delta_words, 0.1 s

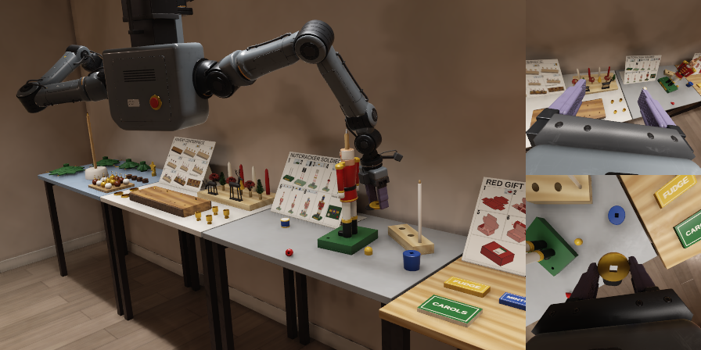R 337 503 1607, 15 98 9, 35 3 -94, 54. L -561 104 2334, 81 48 33, 37 0 -93, 94. Base. Camera 1532, -2 23 97, 100 7 0

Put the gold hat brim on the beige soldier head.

R left 13 up 50 away 13 tipaway 1 cw 5 tipright 2 close 10 L right 0 B500500500
